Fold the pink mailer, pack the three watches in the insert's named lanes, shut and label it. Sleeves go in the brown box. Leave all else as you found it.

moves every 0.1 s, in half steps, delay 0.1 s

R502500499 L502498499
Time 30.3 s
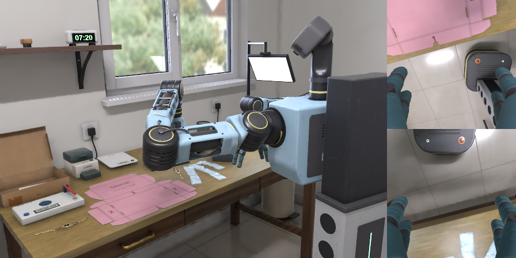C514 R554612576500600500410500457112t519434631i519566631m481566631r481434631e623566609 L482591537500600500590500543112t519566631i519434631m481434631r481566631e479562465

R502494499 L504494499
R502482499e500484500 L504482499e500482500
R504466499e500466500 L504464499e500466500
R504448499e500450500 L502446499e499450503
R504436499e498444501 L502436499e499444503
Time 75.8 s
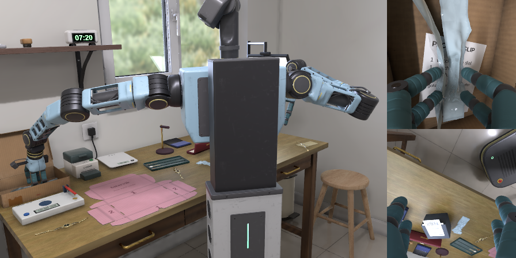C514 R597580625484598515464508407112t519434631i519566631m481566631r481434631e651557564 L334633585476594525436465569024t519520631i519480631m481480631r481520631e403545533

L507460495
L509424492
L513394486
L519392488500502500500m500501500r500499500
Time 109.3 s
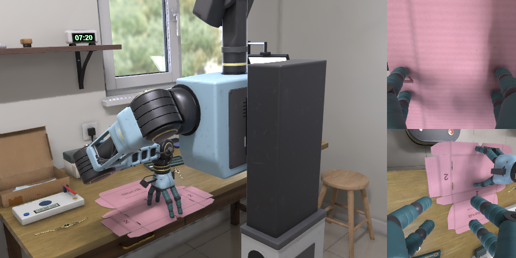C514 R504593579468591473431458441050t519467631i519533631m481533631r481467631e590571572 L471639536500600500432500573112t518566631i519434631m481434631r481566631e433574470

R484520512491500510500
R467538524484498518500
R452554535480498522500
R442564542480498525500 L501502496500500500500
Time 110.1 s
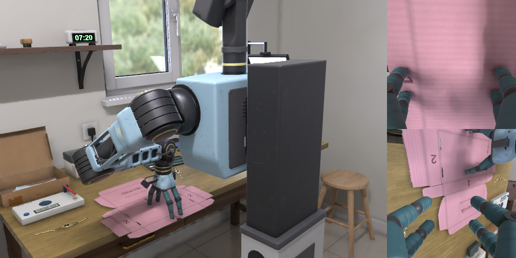C514 R491608589451575456443434451050t519467631i519533631m481533631r481467631e581578570 L471639536496600505432494573112t519566632i519434630m481433630r481565631e433574469

R435574547481500526500 L505498491522500518500i500501501
R438578538483500525500 L505498491520500516500r500501500
R440582521485500519500 L504498493513500512500t500501500
R442582498491500513500
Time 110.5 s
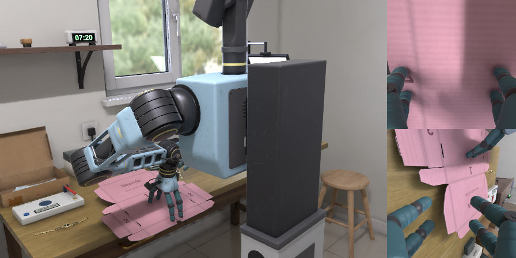C514 R480620596442562447454421459050t519467631i519533631m481533631r481467631e566581569 L471639535487598516433479572112t519564632i519434631m481434631r481565632e432574467

R438570473 Lt500502499r500501499
R437554453 Lt500501500
R435530443501502501500
R440514442
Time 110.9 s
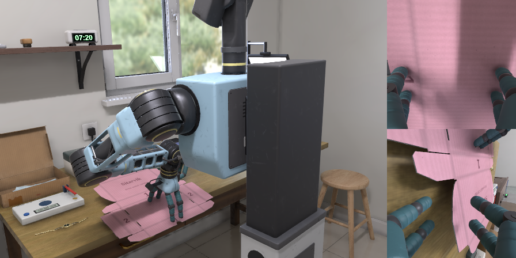C514 R470631592440557444458418462050t519467631i519533631m481533631r481467631e554581568 L471639535485597517434477571112t519566631i519434631m481434631r481566631e432574467

R450502451
R463498463
R478498480
hold
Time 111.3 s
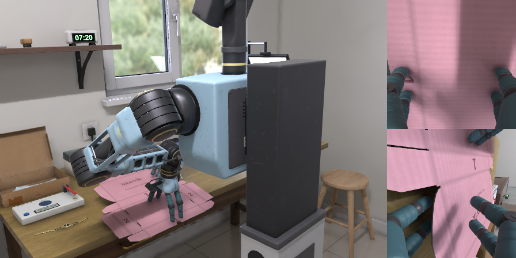C514 R462632585439557445458418462050t519467631i519533631m481533631r481467631e551583565 L471639535485597517434477571112t519566631i519434631m481434631r481566631e432574467

R497498494
hold
hold
R501496499 L500484500503500503500
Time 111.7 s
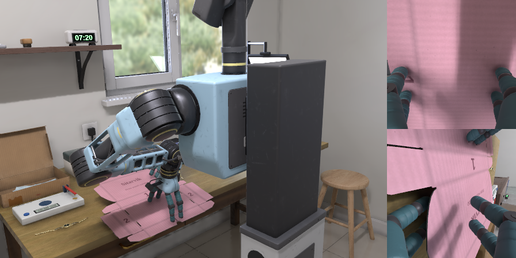C514 R461632584439557445458418462050t519467631i519533631m481533631r481467631e550583564 L471639535485597517434477571112t519566631i519434631m481434631r481566631e432574467

R501494499 L503470500506500505500i500500499
R501490499 L520474494509500508500
R500490497 L540488486512502511500
R500490497 L557508479513502512500i500499500
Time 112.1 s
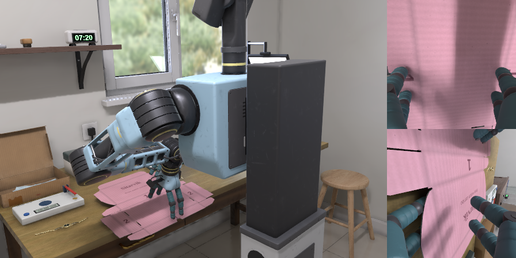C514 R461631584439557445458418462050t519467631i519533631m481533631r481467631e551583564 L474635534481596521435472570112t519566631i519434631m481434631r481566631e432574467

R501490496 L564520478515502514500
L561530478515500514500e531516523
L554534479513500512500e528506529
L536534484e518498528
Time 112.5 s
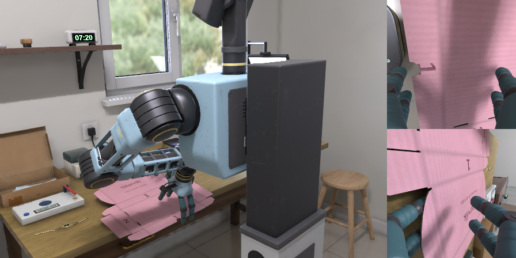C514 R461630584439557445458418462050t519467631i519533631m481533631r481467631e551583564 L483639531474592529438461568112t519566631i519433631m481434631r481566631e437577471

L519532491e511494521
L508530494e506494514
L503528497e503494511
L503528497e505498507
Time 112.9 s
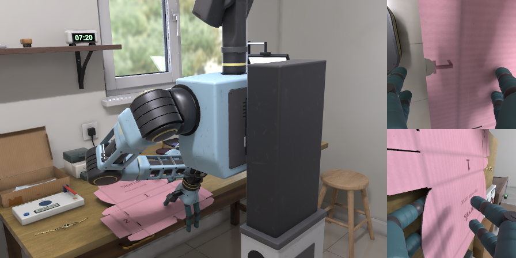C514 R461630584439557445458418462050t519467631i519533631m481533631r481467631e551583564 L486645531472591530438459567112t519566631i519433631m481434631r481566631e439576474

R501498499 L501526499
L500520497
Lr500498501
Rt500501500 Lt500496501r500496502
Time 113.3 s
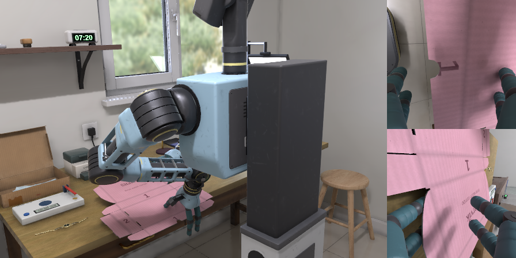C514 R462630584439557445458418462050t519466631i519533631m481533631r481467631e551583564 L486647530471590532439457567112t519570630i519433631m481434631r481570629e440576474

Lt499494502
Lt499493502r500494503
Rt500502500 Lt499493503r500493503
Lt500492503r500492503
Lr500492504
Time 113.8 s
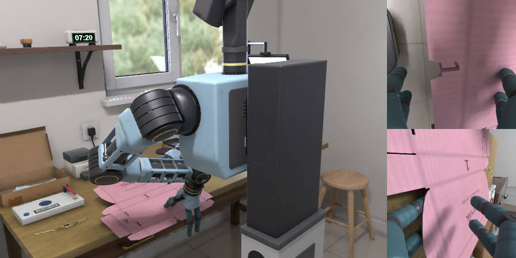C514 R461630584439557445458418462051t519466631i519533631m481533631r481467631e551583564 L486647530471590532439457566112t519570629i519433631m481434631r481570629e440577474

R500498500 Lt500491504r500491504
Lr500491504
Lt499490504r500490504
R500498500t500502500
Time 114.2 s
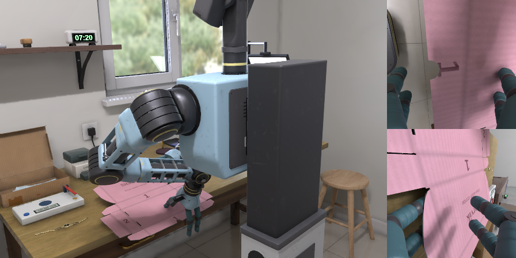C514 R461630584439557445458418462050t519467631i519533631m481533631r481467631e551583564 L486647531471590533439456566112t519568630i519433631m481434631r481569630e440577474

Lt499490504r500490504
Lt500490504r500489504
R500498500 Lt500489504
R504496496509490508500
R514494488528474523500e518514492 Lr500489503
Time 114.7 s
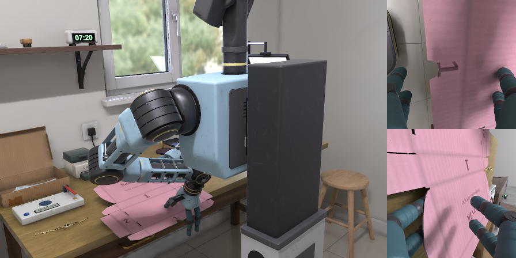C514 R461630584439557445458418461050t519467631i519533631m481533631r481467631e551583564 L486647531471590533439456566112t519568631i519433631m481434631r481568631e440577474

R523490481544460535500 Lt499489503
R532484477555450540500 Lr500489503
R536478479561446540500 Lt499489503r500489503
R536474479562444539500
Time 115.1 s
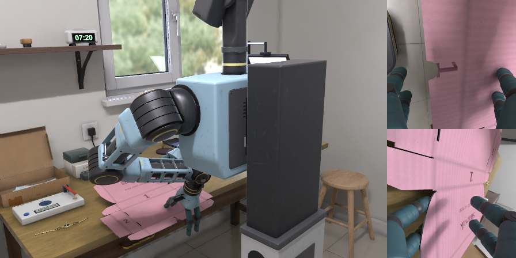C514 R465628582440559446484425436049t519468631i519533631m481533631r481467631e555586563 L486647531470590533439456566112t518567631i519433631m481434631r481567631e440577474

R536476479561444537500t500500501 Lt500489504r500489504
R537482477557446536500t500499500
R537486477552446532500 Lr500488504
R540488477549448532500r500502500
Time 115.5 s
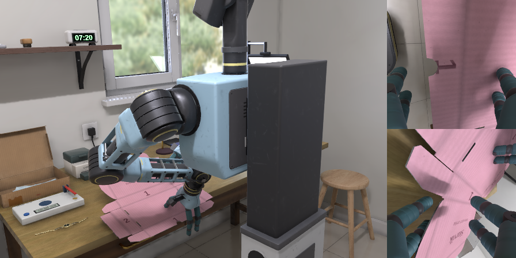C514 R471625579443565449521452415049t519468631i519533631m481533631r481465631e564587564 L486647531470590533439455566112t519567631i519433631m481434631r481567630e440577474

R539490479548448531500 Lt499488504
R537496480549446529500r500503500
R536498482549446526500r500504500 Lr500488505
R535502483551444525500e534496499 Lr500487505
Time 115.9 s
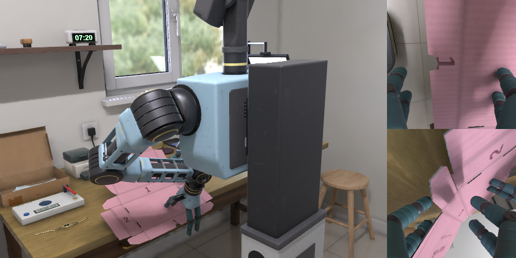C514 R478624576447570452552482416049t519467631i519533631m481533631r481465631e572586564 L486646531470589534439455565112t519567631i519433631m481434631r481567630e440577474

R533504484549444523500 L496516499491502495500t500487504
R529508486549442521500r500505500 L496516499
R528512488550440519500
R525516488550438516500r500507499
